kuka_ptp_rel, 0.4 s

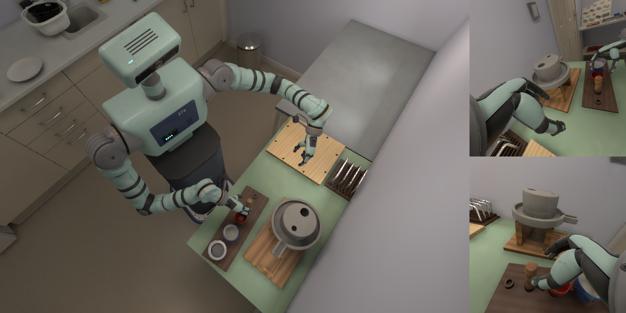R joints 21 12 -40 115 31 -87 95, 415 36 914, 4 55 -83, 100 -8 0, 48, tips 13 9 104, 18 70 106, 3 70 105. L joints 22 57 0 103 117 -95 28, 446 305 1022, -21 -35 -91, -86 51 0, 34, tips 13 -7 104, 13 -71 105, 6 -36 62. Torso joints 304. Base. Camera 596 -139 1876, -35 27 -90, 67 74 -4

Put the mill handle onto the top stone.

R: PTP_REL {A1 0.53, A2 0.39, A3 -3.42, A4 -3.84, A5 -4.42, A6 5.20, A7 1.84}
R: GRIP(37.7)
R: SET_thumb({thumb_x 0.0, thumb_y 5.4, thumb_z 0.7})
R: SET_index({index_x 0.0, index_y -5.9, index_z 0.0})
R: SET_middle({middle_x 0.0, middle_y -5.1, middle_z 0.0})
L: PTP_REL {A1 -0.02, A2 -0.12, A3 -0.06, A4 -0.11, A5 -0.11, A6 0.02, A7 -0.11}
L: GRIP(34.0)
SET_torso({t1 0.8})
